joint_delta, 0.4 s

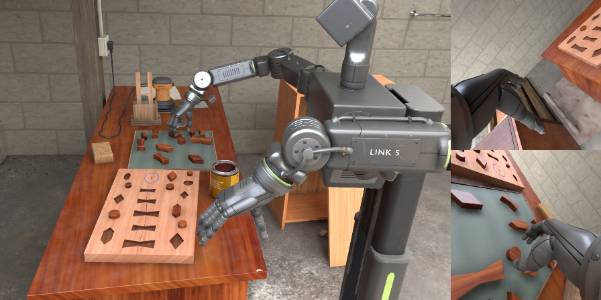R joints 92 80 -108 84 117 -44 -44, 509 -455 58, 0 0 -100, 83 55 0, 43, tips 12 11 105, 20 67 105, 5 67 105, -8 34 55, -18 33 50. L joints 46 127 -40 123 112 -50 9, 353 445 273, 0 0 -100, -100 0 0, 81, tips 13 10 103, 18 -89 104, 3 -90 105, -11 -90 102, -24 -88 86. Torso joints 790. Base. Camera 393 1040 720, -3 -90 -44, -100 1 4

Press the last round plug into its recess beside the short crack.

R458486497481529537464501t500500500i500500500m500499500r500500500l501500499 B500500500
